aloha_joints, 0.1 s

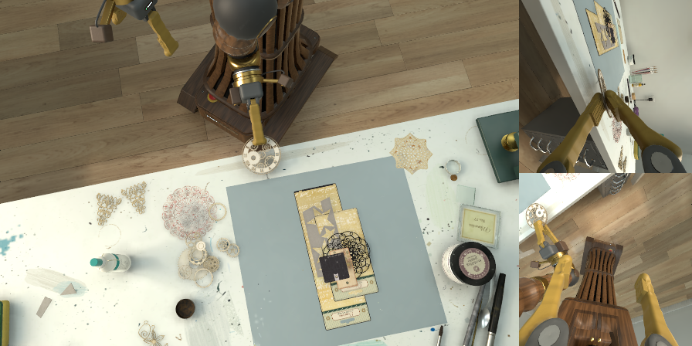R joints 119 5 80 84 118 87 -105, 429 41 275, 0 0 -100, 0 -100 0, 100. L joints 105 -3 17 123 -127 -96 95, 423 279 46, 68 66 -32, 23 22 95, 0. Torso joints 335. Camera 659 434 908, -19 -13 -97, -55 84 0
[1.829, -0.053, 0.304, 2.147, -2.208, -1.669, 1.655, 0.00, 2.072, 0.093, 1.396, 1.466, 2.065, 1.510, -1.827, 1.00, 0.335]

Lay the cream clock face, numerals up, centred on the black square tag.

[1.895, 0.015, 0.262, 2.175, -2.269, -1.608, 1.625, 0.00, 2.069, 0.094, 1.393, 1.469, 2.062, 1.506, -1.825, 1.00, 0.337]
